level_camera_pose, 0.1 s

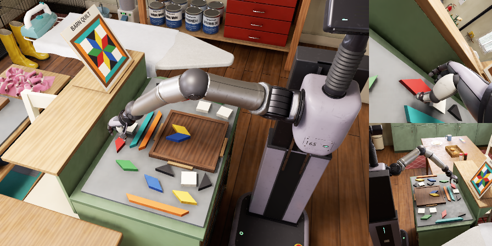R -265 936 842, 0 100 0, -87 0 49, 33, tips 12 8 105, 12 70 106, 5 37 62, -9 34 55. Base. Camera 1846, 0 71 70, 100 0 0
R434734460500600500413500549033t500500500i500500500m500500500r500500500 B500500500

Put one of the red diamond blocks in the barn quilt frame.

R434735460500600500413500549032
